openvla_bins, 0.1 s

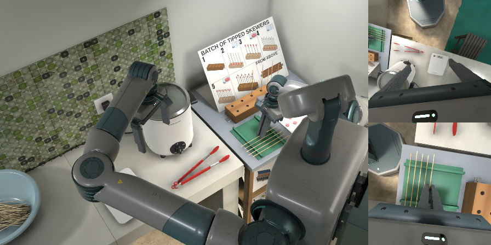R 331 52 1953, -14 76 63, -54 -59 60, 7. L -97 39 1480, 8 68 73, -53 65 -54, 128. Base. Camera 1518, -8 -67 -74

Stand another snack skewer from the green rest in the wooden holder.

128 128 128 128 128 128 0 128 128 128 128 128 128 255 128 128 128
